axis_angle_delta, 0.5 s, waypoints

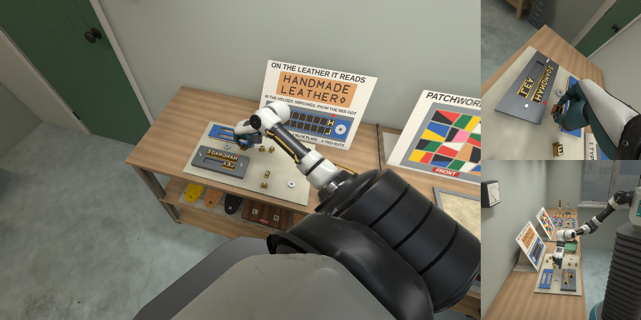R 459 -392 78, 0 -1 -100, 90 44 -1, 3, tips 15 34 124, 16 61 125, 7 43 65, -10 41 57, -22 41 52. Base. Head -38 55. Camera 48 -51 739, 45 -36 -82, -62 -78 0

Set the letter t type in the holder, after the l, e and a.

position: 0.4 2.9 1.0; rotation: -0.02 0.10 -1.00 21.0; gripper: 0.0; thumb: 0.2 1.8 -0.7; index: 0.3 -1.8 -0.7; middle: 0.0 0.1 -0.2; ring: 0.0 0.2 -0.1; little: 0.0 0.1 -0.2
base: 0.0 0.0 0.0
